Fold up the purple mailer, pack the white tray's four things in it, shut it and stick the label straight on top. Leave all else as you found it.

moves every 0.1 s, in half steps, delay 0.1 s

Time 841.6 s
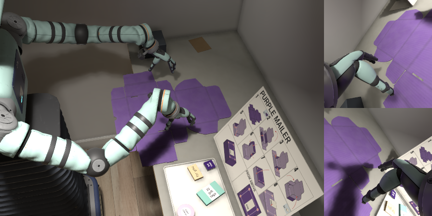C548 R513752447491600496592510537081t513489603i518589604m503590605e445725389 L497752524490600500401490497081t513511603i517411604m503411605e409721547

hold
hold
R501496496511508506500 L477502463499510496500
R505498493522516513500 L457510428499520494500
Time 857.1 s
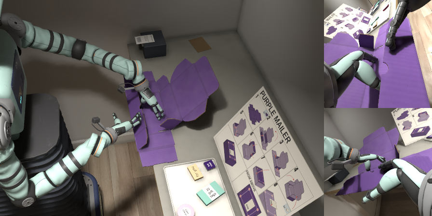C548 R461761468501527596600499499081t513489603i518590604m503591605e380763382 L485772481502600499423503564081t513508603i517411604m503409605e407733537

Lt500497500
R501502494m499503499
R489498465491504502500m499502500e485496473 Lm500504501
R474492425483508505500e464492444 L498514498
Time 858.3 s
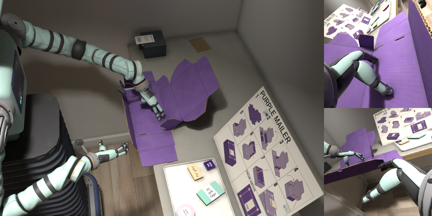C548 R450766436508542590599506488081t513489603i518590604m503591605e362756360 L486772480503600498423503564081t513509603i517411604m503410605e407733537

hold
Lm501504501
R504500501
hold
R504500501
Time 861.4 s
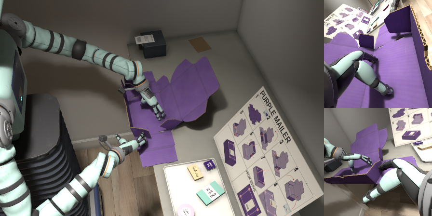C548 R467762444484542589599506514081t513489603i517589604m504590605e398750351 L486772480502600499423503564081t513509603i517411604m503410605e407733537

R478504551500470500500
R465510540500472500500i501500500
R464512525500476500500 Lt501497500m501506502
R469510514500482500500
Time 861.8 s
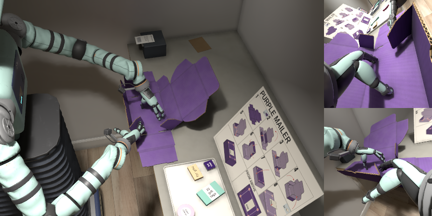C548 R462763454465542584593506536081t513489603i518590604m504590605e408747354 L486772480502600499423503564081t513509603i517411604m503410605e407733537

R480506506500490500500
R491502502500496500500
Ri499500500
hold
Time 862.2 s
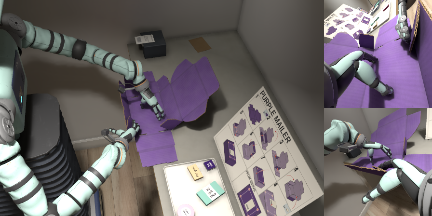C548 R458765456458542580590506544081t513489603i518589604m504590605e409747354 L486772480502600499423503564081t513509602i517411604m504410605e407733537

hold
R516496460
R531494418
R534494403504502501500m499499501 Lt500497501m500507502
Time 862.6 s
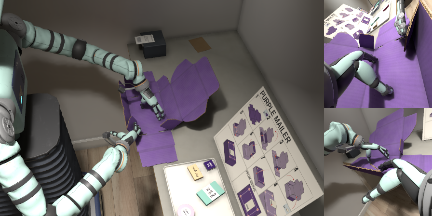C548 R460765450458542580590506544081t513489603i517589604m504590605e409746352 L486772480502600498423503564081t513509602i517411604m504410605e407733537

R533496407510508502500
R524502421516516501500
R513508435522522502500
R507510442526524503500m501501499
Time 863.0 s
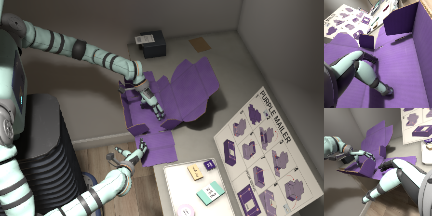C548 R467765429467532589594503534081t513489603i517589604m503589606e398745344 L486772480503600498423503564081t513509602i517411604m503410605e407733537

R507510444526526503500
R509510445526526503500
R509512445526526503500
R507514444526526503500
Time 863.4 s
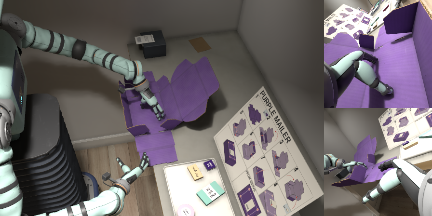C548 R469767417484513598599500516081t513489603i517589604m504590605e385751349 L486772480503600498423503564081t513509603i517411604m503410605e407733537

R506520450524524503500
R504550472516516501500
R502572500
R498538532498500500500
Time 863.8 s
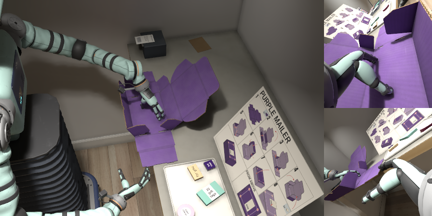C548 R471777410496501600600500504081t513489603i517589604m504590605e381757358 L486772480503600499423503564081t513509603i517411604m503410605e407733537

R496484550490496498500
R496446538481492494500
R498428520475490491500
R496422518471488490500i501500500
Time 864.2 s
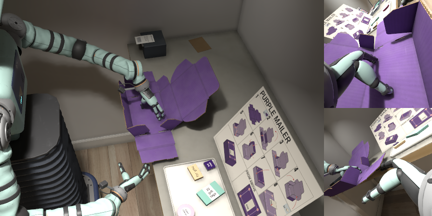C548 R470769418492513599600497509081t513489603i517589604m504590605e382754352 L486772480503600498423503564081t513509603i517411604m503410605e407733537

R498422522469486490500
R496428532470484488500 Lm501506501
R494434540470484486500
R493440547470482486500
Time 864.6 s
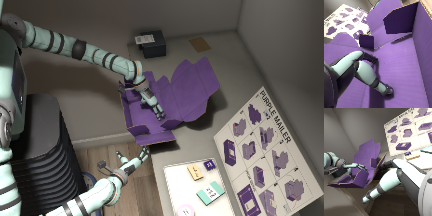C548 R469756423484534593598492519081t513489603i517590604m504590605e390744340 L486772480503600499423503564081t513509603i517411604m503410605e407733537

R489446555470482486500e574446478
R487454563472484486500i502499500e567468503
R489464567474484487500
R488474571478486489500
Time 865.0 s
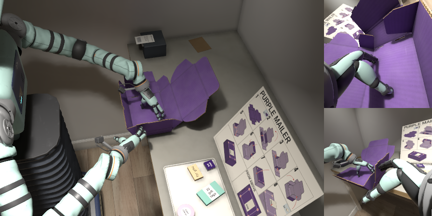C548 R466746435478555581593487534081t513489603i518589604m504590605e406733335 L486772480502600499423503564081t513509603i517411604m504410605e407733537

R488482569483490493500i501499500
R491490543491494494500i500498500
R497496516i500496501
Ri500496501
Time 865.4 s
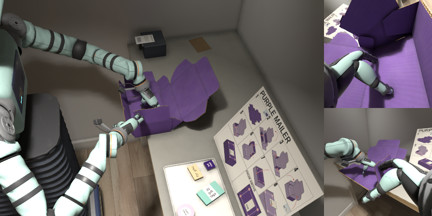C548 R464744446477564573590486541081t513489603i518588604m504590605e416734343 L486772480502600499423503564081t513509603i517411604m504410605e407733537

Ri500494502 Lm500506502
Ri500494502
Ri500494502
Ri499494501
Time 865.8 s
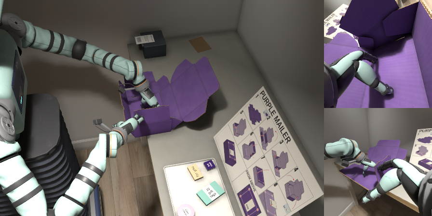C548 R464744446477564573590486541081t513489603i518582606m504590605e416734343 L486772480502600499423503564081t513509603i517411604m503410605e407733537

R497498504i499495501
hold
hold
hold
R460494486
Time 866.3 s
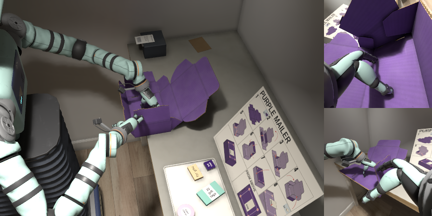C548 R464744446477564573590486541081t513489603i517578607m504590605e416734343 L486772480502600499423503564081t513509603i517411604m503410605e407733537

R424488474498500500500 L495508503
R435482487491498496500i501505499 L493470505
R469482510481494492500i501510498 L493428507m500506502
R501490525474492489500i501511498 L494406517495494503500t500502501m500499500
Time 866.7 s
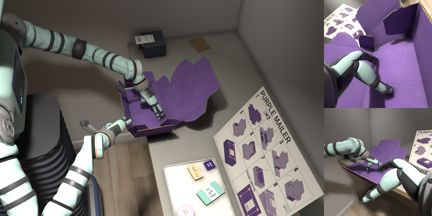C548 R453742443478568570590486542081t513489603i517580606m504590605e411733339 L485767481502600499423502564081t513506603i517411604m504415607e408730539

R522498531470492488500 L496414530489488504500t499504500m500495499
R530502535468492485500i500503499 L500446541484482507500m500495498
R530502535468492485500 L504476550480478510500
R530502533468492485500 L505494556478474510500t500501500
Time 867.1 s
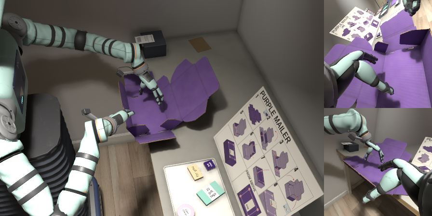C548 R457742448481582554586488549081t513489603i518588605m504590605e423730345 L485753486499600492418504557081t513510603i517411604m504412606e408726545

R533502531468492485500 L507498556478474508500
R532504533468492485500e553482560 L507500555478474508500
R530504533469494484500 L507498555478474508500
R530504533469494484500 L505498554476474509500
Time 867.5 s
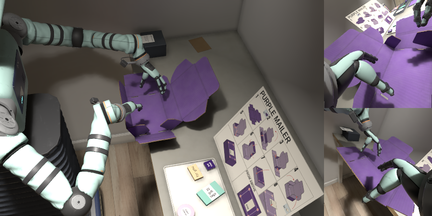C548 R465744455488594532582491557081t513489603i518587605m504590605e436725357 L487753498496597475408506539081t513511603i517411604m504410605e403726550

R530506533468492485500 L505500554478474510500
R537514540470492486500 L506498552478474508500
R543524549474494487500 L508498553478474508500
R544542556485496493500 L507500555478474508500
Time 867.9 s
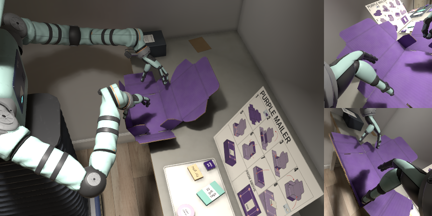C548 R474747463499600506577497564081t513489603i518587605m504590605e446720376 L489753510496589455402505517081t513511603i517411604m504410605e397727555

R540558555 L506500552478474508500
R525572536500500498500 L506498550478474508500
R511576516 L504498550478476508500
R502568502 L503504545478474510500
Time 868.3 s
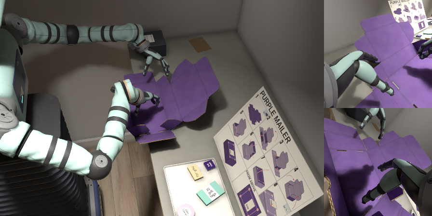C548 R482759473501600500576499565081t513489603i518587605m504590605e446723385 L491753521501581442400500499081t513511603i517411604m504410605e395728556

R498552498 L504510542478474510500
R498540498 L502522529478474508500
R498528498 L501534516478474508500
R496514499 L500540510478474508500
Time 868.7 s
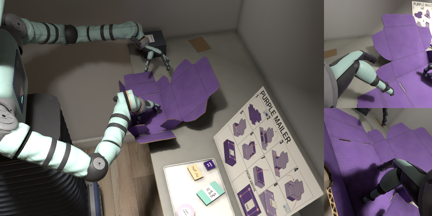C548 R482772473501600501576499565081t513489603i518587605m504590605e443729387 L492755530508570429402492480081t513511603i517411604m504410605e392729557

R498512498 L499542506480474508500
Rm500499501 L502544488482478509500
Rm500499502 L504540470485484505500
Ri500503499m500499502 L503522474491490502500
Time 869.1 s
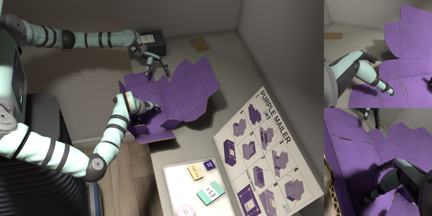C548 R482772474502600502576497565081t512489603i518587605m503590604e442729387 L492765530518559421408481465081t513511603i517411604m504410605e389735554

hold
Ri500502500
Rt501501501
Rm501499502
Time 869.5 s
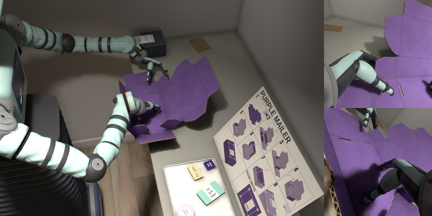C548 R482772474503600502576497565081t512489603i518590604m503590605e442729387 L493768527521556420410479462081t513511603i517411604m504410605e388737552

hold
Rt501502501 L502498500
L502500500
L502500500
hold
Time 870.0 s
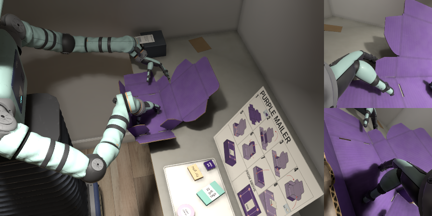C548 R482772474503600502576496565081t513489603i518589604m504590606e442729386 L493768527521556420410479462081t513511603i517411604m504410605e389737552

hold
Le502506492
Rm500499501 L500498498e503520476
Le504532458
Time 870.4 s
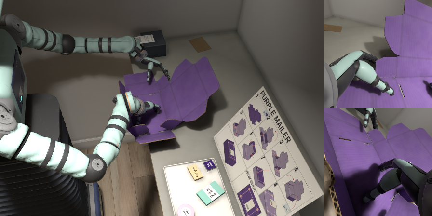C548 R482772474503600502576496565081t513489603i518589604m504590606e442729386 L493768527521556420410479462081t513511603i517411604m504410605e389737551

Le508534449
Rt501502501 Le511530445
Le514526442
Le515520446
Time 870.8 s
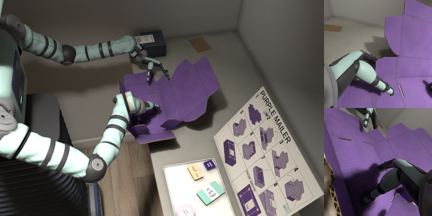C548 R482772474503600502576496565081t513489603i518589604m503590605e442729386 L493768527521556420410479462081t513511603i517411604m504410605e390744541

hold
hold
Rm500499500
hold
hold
